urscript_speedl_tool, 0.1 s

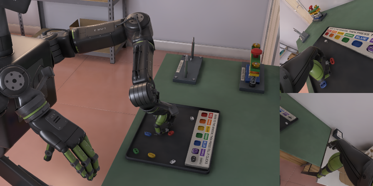R -153 578 657, 0 100 0, 94 0 -33, 96, tips 15 -12 123, 21 106 124, 4 106 125, -13 107 122, -28 104 102. L 88 785 1052, 2 100 2, -61 3 -79, 5, tips 18 -32 107, 18 -60 108, 7 -45 62, -10 -42 56, -22 -41 51. Base. Camera 789, 0 52 86, 100 0 0

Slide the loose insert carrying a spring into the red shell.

speedl(in_tool([0.000, 0.000, 0.000, 0.00, 0.00, 0.00]), a=5) # right
rq_move(0) # right
set_thumb([0.000, 0.000, 0.000]) # right
set_index([0.000, 0.000, 0.000]) # right
set_middle([0.000, 0.000, 0.000]) # right
set_ring([0.000, 0.000, 0.000]) # right
set_little([0.000, 0.000, 0.000]) # right
speedl(in_tool([0.010, 0.000, 0.005, 0.00, 0.00, 0.00]), a=5) # left
rq_move(255) # left
set_thumb([0.000, 0.000, 0.000]) # left
set_index([0.000, 0.000, 0.000]) # left
set_middle([0.000, 0.000, 0.000]) # left
set_ring([0.000, 0.000, 0.000]) # left
set_little([0.000, 0.000, 0.000]) # left
set_base([0.000, 0.000, 0.00])
